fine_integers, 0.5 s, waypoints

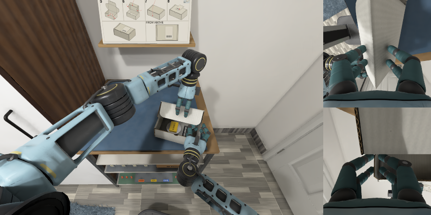R 503 -64 127, 98 -15 -12, 15 99 2, 7, tips 19 -14 131, 19 10 130, -19 12 131, -19 -13 131. L 544 21 186, -17 2 -99, 98 -8 -17, 44, tips 19 30 131, 19 -30 131, -19 -30 131, -19 30 131. Base. Head 14 48. Camera 128 18 648, 65 16 -74, 24 -97 0
50322,-6375,12664,1428,16884,-971,742,1871,-1381,13085,1857,981,12979,-1857,1193,13066,-1857,-1275,13098,54361,2131,18579,-22145,-20300,1654,4355,1864,2968,13094,1857,-3008,13094,-1857,-3031,13084,-1857,2964,13074,0,0,0,2430,8372

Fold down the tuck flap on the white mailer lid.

44973,-5574,13307,1459,16901,-943,1084,1871,-1477,13082,1857,1297,13081,-1857,1355,13091,-1857,-1387,13082,54663,2169,18067,-22231,-20396,1566,3452,1864,2948,13091,1857,-2155,13086,-1857,-2382,13045,-1857,2992,13079,8,1,-3,2435,8371
